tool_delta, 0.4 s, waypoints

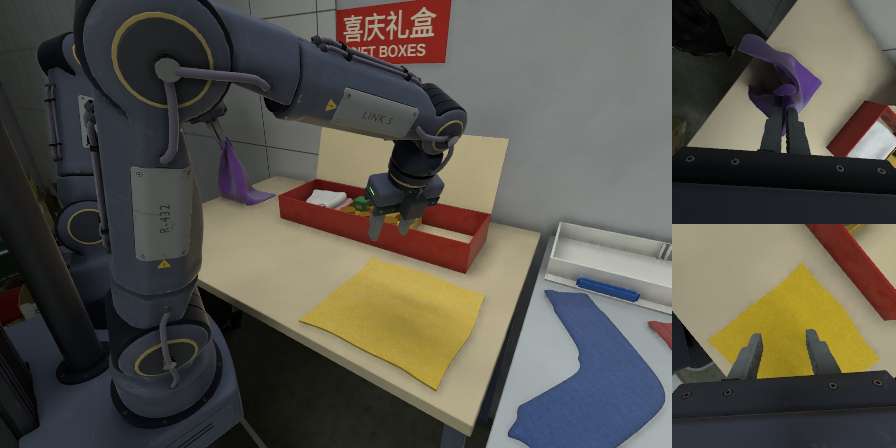R 87 273 534, -14 91 40, 94 0 34, 48. L -381 218 1104, 22 95 21, 98 -22 -1, 5. Base. Camera 433, -1 44 90, 100 3 0

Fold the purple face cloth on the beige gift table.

R500500500 L499503475489501469498 B500500500
